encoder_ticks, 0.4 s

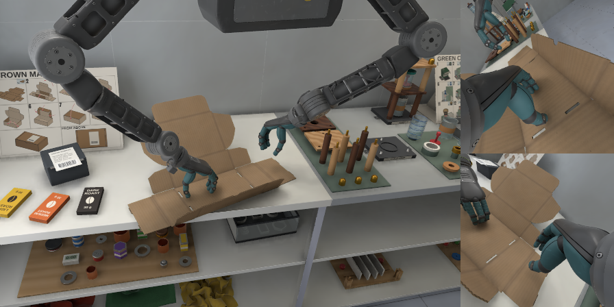R joints -36 47 -63 117 -58 -38 85, 37 -82 102, -5 17 -98, 90 44 3, 34, tips 15 22 124, 21 71 126, 4 72 125, -12 72 122. L joints -20 56 -70 102 25 -7 -34, -5 177 17, 0 -1 -100, -3 100 -1, 60, tips 14 -9 123, 20 -85 125, 4 -83 124, -12 -85 122. Torso joints 608. Base. Camera -872 456 762, 77 -33 -55, -37 -93 5
1643,2587,1331,3375,1382,1614,3011,34,15,22,124,21,71,126,4,72,125,-12,72,122,1819,2687,1251,3208,2330,1965,1665,60,14,-9,123,20,-85,125,4,-83,124,-12,-85,122,608,0,0,2048

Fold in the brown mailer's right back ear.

1806,2526,1353,3322,1820,1536,2893,34,15,23,124,21,72,126,4,72,125,-12,72,122,1836,2675,1232,3179,2336,1975,1659,59,15,-10,124,21,-84,125,4,-83,125,-12,-85,122,608,0,0,2048
